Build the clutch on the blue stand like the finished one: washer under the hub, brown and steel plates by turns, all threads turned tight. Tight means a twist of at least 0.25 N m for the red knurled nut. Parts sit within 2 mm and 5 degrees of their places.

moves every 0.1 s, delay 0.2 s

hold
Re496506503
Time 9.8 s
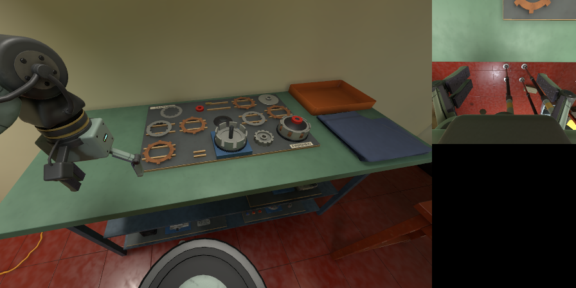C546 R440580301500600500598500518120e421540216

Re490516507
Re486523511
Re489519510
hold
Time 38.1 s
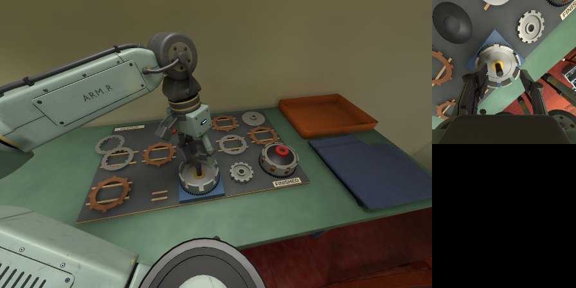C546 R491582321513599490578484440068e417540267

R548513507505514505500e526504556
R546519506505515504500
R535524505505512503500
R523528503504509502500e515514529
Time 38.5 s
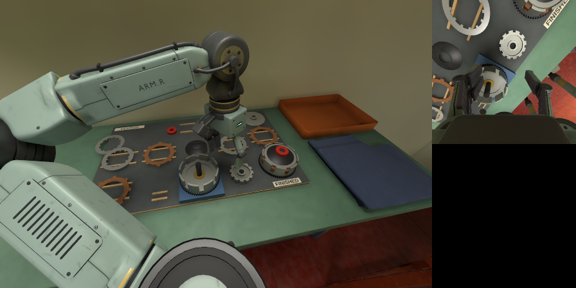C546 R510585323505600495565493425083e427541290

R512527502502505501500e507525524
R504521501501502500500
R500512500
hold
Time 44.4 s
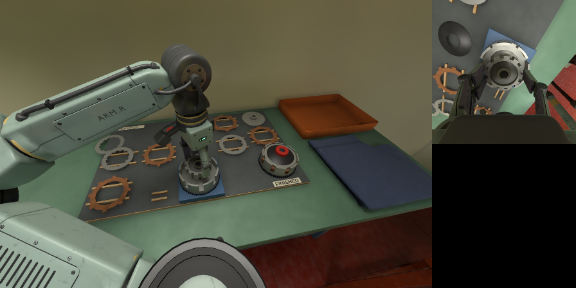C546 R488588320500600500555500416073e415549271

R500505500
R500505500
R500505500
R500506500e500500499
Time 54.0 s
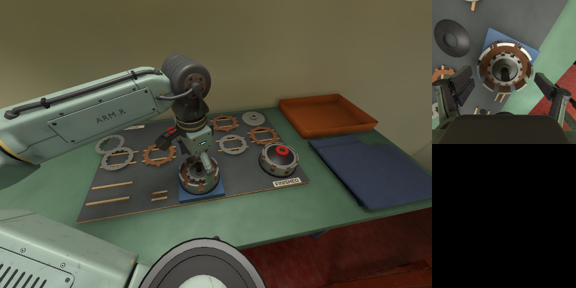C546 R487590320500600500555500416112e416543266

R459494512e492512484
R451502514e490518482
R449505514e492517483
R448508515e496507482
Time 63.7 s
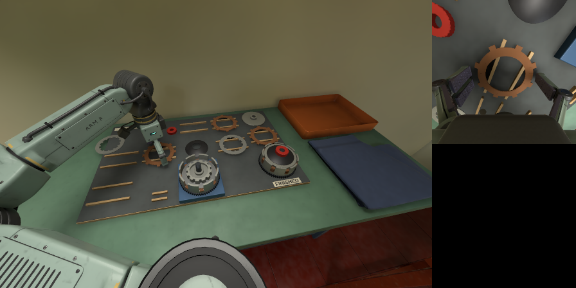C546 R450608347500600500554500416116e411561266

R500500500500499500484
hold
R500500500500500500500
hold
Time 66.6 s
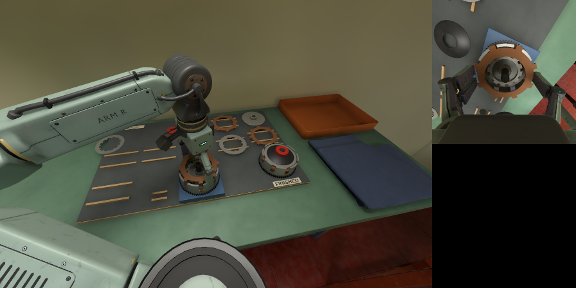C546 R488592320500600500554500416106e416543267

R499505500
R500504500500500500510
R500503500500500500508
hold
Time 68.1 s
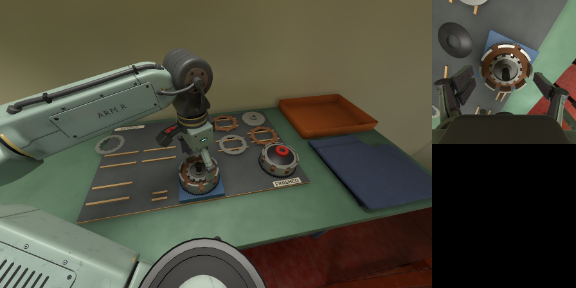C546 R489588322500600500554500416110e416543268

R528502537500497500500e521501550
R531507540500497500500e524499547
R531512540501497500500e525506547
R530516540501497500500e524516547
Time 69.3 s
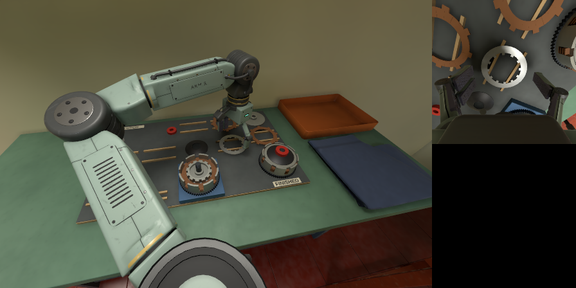C546 R517601358499600500561500421110e441548311

hold
hold
R500503500
R500507500
R500511500e499502500
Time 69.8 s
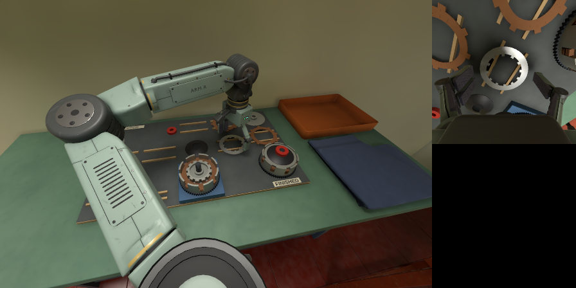C546 R517603358500600500561500421110e440549311

R500511500e499502500
R500509500e498503500
R500506500e499502500
R499504500
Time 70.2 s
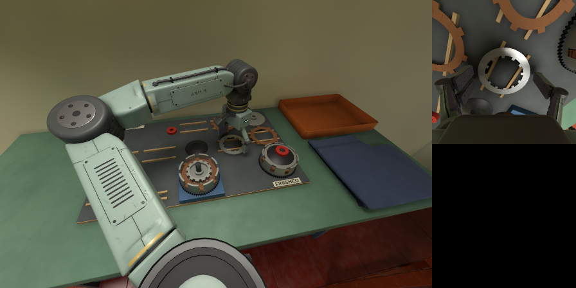C546 R517607358500600500561500421110e440550311

hold
R500500500
R500499500500499500486
hold
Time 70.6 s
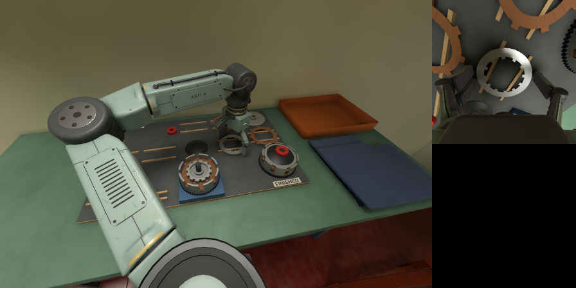C546 R517609358500600500561500421110e439551311

R500500500
hold
hold
hold
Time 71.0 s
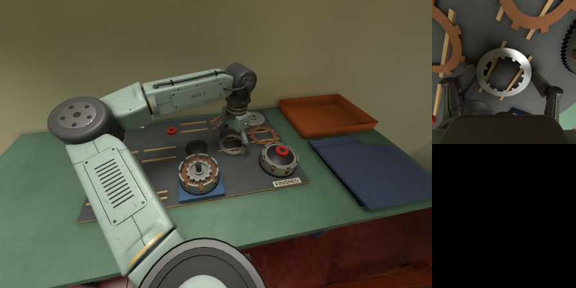C546 R517608358500600500562500421102e440551311

R500500500500500500493
R500495500500500500504
R499488499
R496479494
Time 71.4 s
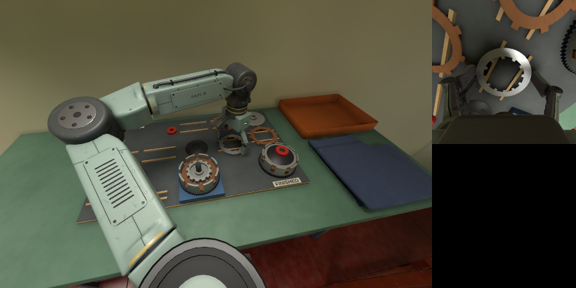C546 R517608358500600500562500421102e440551311

R491472487
R483470478e485485478
R477471470e479487471
R474472465e476490466
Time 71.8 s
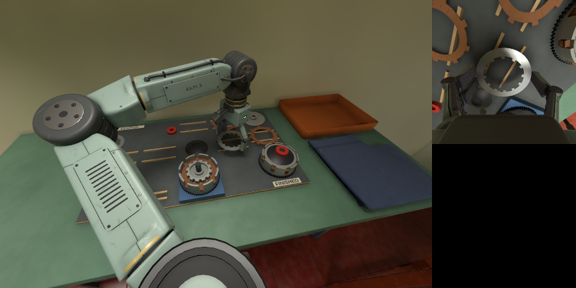C546 R514599354500600501562500421102e438548308

R472474463e476493464
R471481462e476497462
R470487460e475502460
R470493459e476507459
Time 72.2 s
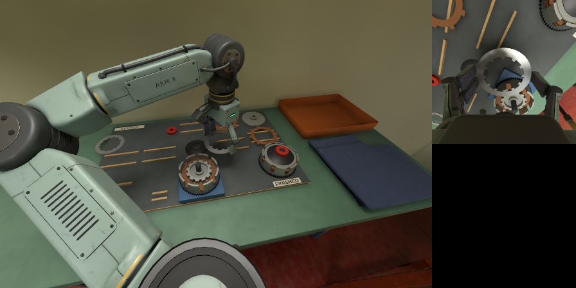C546 R503587340500600501562501421102e428543294

R472498462499501500500e478511461
R478507471
R485513481
R493516490
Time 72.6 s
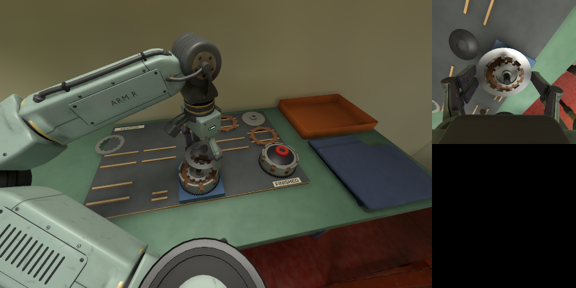C546 R491585323500600501561501421102e418546277

R498514496
R500508499
hold
hold
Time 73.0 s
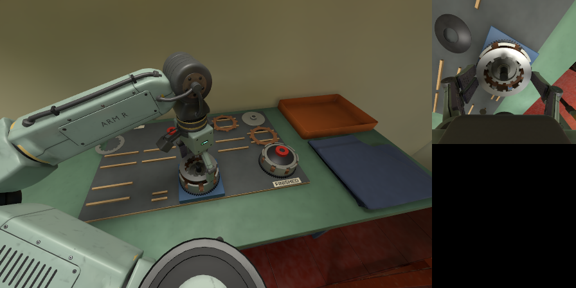C546 R488591319500600500561500421102e414551272

R500503500
R501506500
R501506500
R500504501500500500510
R499502501500500500508
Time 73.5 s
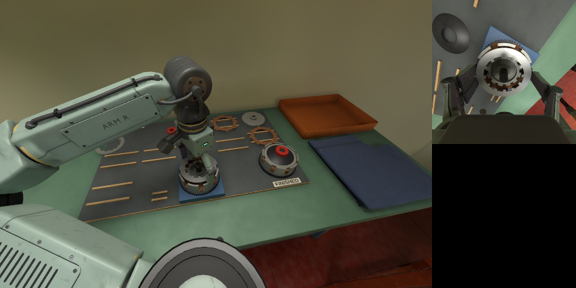C546 R488593319500600500561500421102e414552272

R500501500
hold
hold
hold
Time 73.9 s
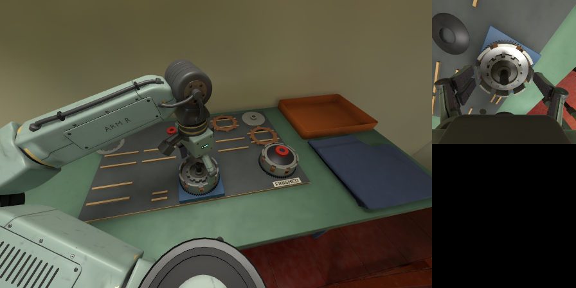C546 R488594320500600500561500421110e414553272

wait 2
R500494500
R500487501500500500506
R502482507e506487504
R505481516
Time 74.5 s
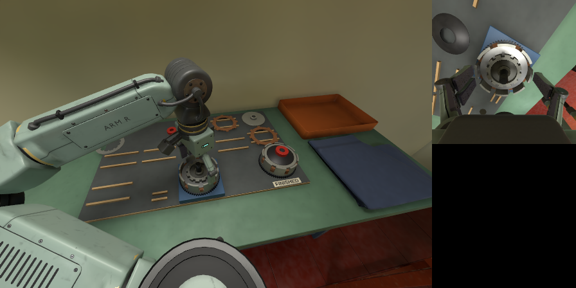C546 R488592320500600500561500421110e414552272

R509486529
R512495540500501500500
R514501547500502500500e519494537
R515504551e521496538
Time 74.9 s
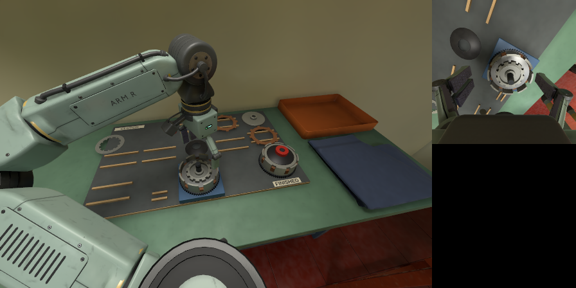C546 R491585328500600500561500421116e418547277

R515508551501502500500e522500537
R515511552501502500500e523504537
R516512553501502500500e525505536
R515512551501502500500e526506534
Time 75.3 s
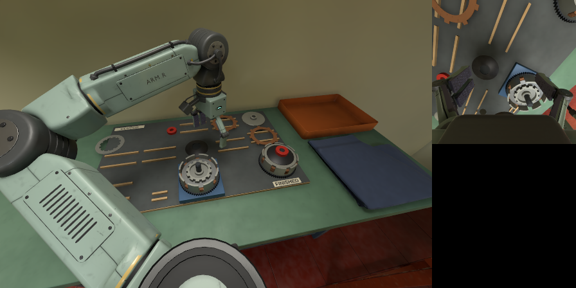C546 R497588350500600499559499419116e427546293

R515513552e528507533
R515513551502502500500e529508531
R515513550e531509530
R514512547501502500500e532509528
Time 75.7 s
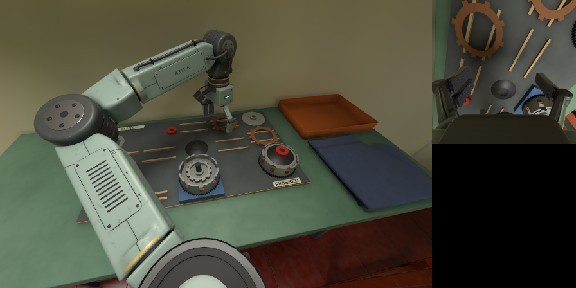C546 R504593371500600499557499418116e438548309

R511515537e525509521
R507518525
R503518514
R501515505
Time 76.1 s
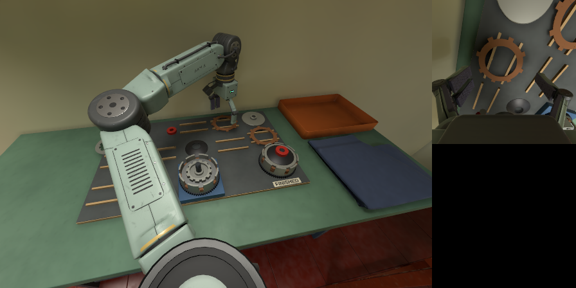C546 R509598388500600499555499416116e451552320

R501509500
hold
hold
hold
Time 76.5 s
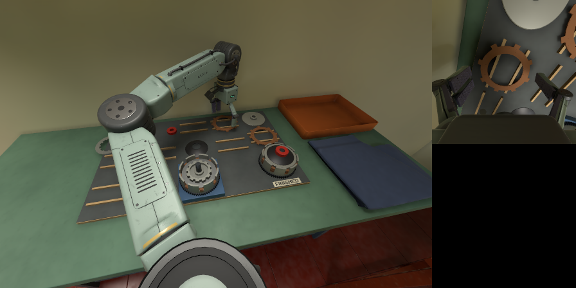C546 R510603391500600499555499416116e453555322

R500504500
R500508500
R500511500
R500511499
R500509499
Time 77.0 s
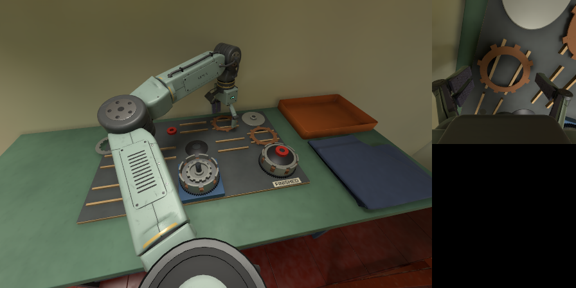C546 R510605391500600500555500416116e452556322

R499506500
R499503500
R500501500
hold
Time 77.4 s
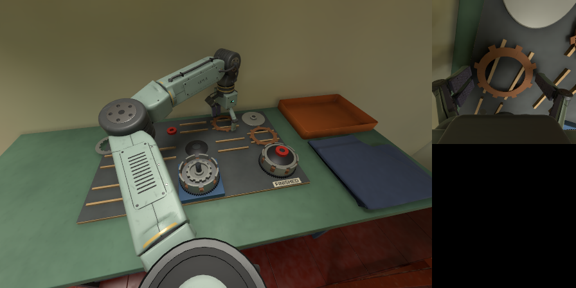C546 R510609391500600500555500416116e451558322

R500500500500501500484
R500500500
hold
hold
hold
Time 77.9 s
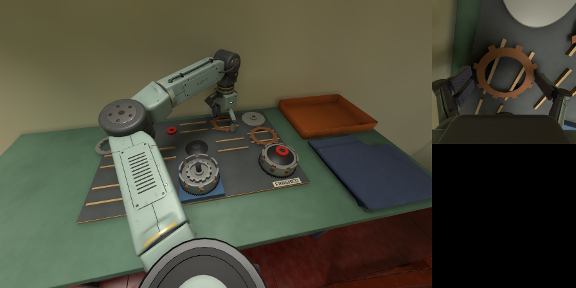C546 R510609390500600500554500416113e451559322

hold
R500500500500500500493
hold
R500499500
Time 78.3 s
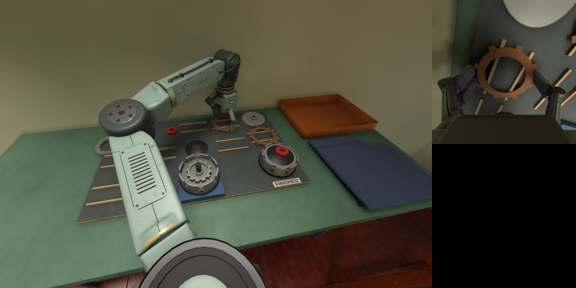C546 R510609390500600500554500416106e451559322

R500494500
R500488499e501490498
R498481492
R494478483
R490479470
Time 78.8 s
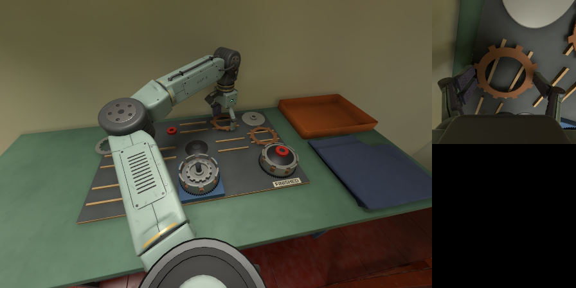C546 R510607390500600500554500416106e452557322

R488483459e472489475
R485484453e470488471
R485484451e471489469
R485484450
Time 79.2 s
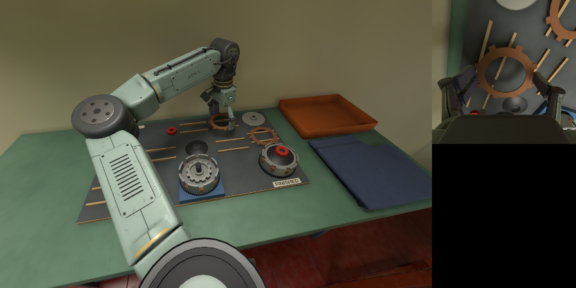C546 R506598379500600501554501416106e443552315

R485485451
R484484451
R484485450e477493464
R485487450e478494463
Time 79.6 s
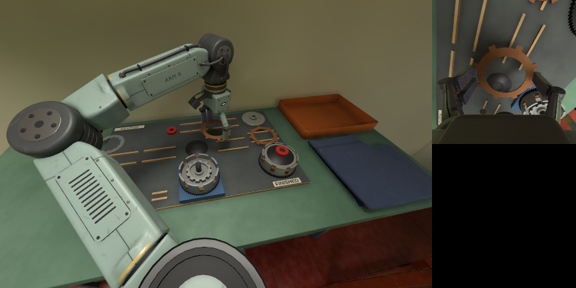C546 R499591358500600501554501416106e431548301

R484490448e479498461
R485494450e480503463
R485499453e482506464
R489506464
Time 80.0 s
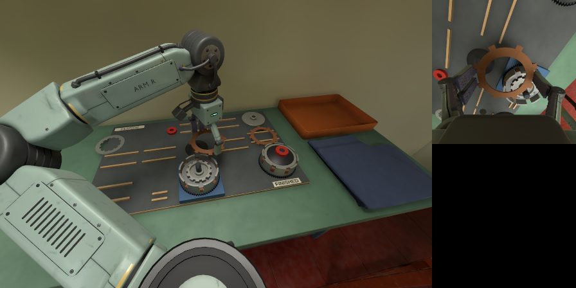C546 R493586337500600501554501416106e422546285

R493513475
R497515487
R498513496
R500508499
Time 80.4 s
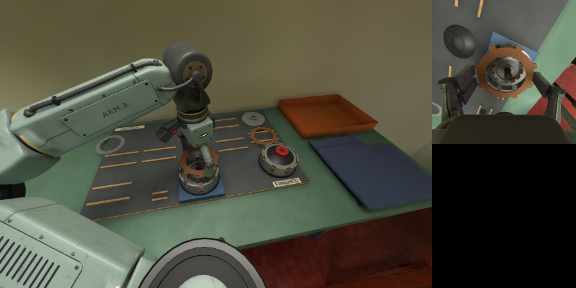C546 R488588321500600500554500416106e415550273

R500503500
hold
hold
R500503500
